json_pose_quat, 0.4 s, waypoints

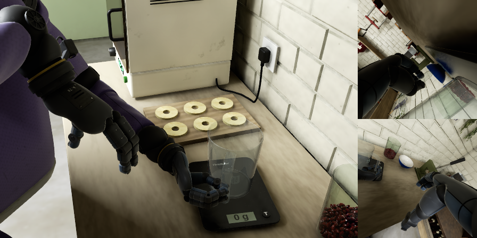R 407 72 282, 0 0 -100, 100 0 0, 83, tips 17 -11 104, 26 92 107, 7 92 107. L 539 273 85, 97 25 -1, -25 96 9, 3, tips 18 -29 105, 26 -48 106, 7 -48 106. Camera 723 -287 655, -38 74 -56, 89 46 1
{"right": {"position": [0.407, 0.072, 0.282], "rotation": [0.000, -0.707, -0.707, 0.002], "gripper": 0.083, "thumb": [0.017, -0.011, 0.104], "index": [0.026, 0.092, 0.107], "middle": [0.007, 0.092, 0.107]}, "left": {"position": [0.539, 0.273, 0.085], "rotation": [0.692, -0.061, 0.709, 0.120], "gripper": 0.003, "thumb": [0.018, -0.029, 0.105], "index": [0.026, -0.048, 0.106], "middle": [0.007, -0.048, 0.106]}}

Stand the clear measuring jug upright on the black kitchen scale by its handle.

{"right": {"position": [0.407, 0.072, 0.283], "rotation": [0.000, -0.707, -0.707, 0.001]}, "left": {"position": [0.539, 0.274, 0.082], "rotation": [0.692, -0.059, 0.709, 0.122], "gripper": 0.000, "thumb": [0.022, -0.063, 0.086], "index": [0.026, -0.024, 0.090], "middle": [0.007, -0.034, 0.099]}}
